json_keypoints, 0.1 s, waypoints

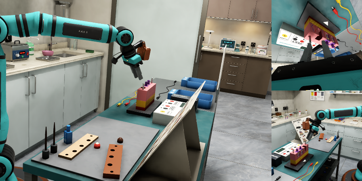R 483 499 195, 24 42 -88, -86 51 1, 31. Camera 1084 -755 480, -42 87 -25, 88 46 10
{"arm": {"points": [454.0, 449.2, 299.6, 505.2, 486.3, 194.4, 461.1, 512.5, 194.7]}}

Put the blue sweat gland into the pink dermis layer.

{"arm": {"points": [437.0, 380.1, 299.8, 497.0, 400.0, 194.6, 462.3, 437.7, 194.5]}}
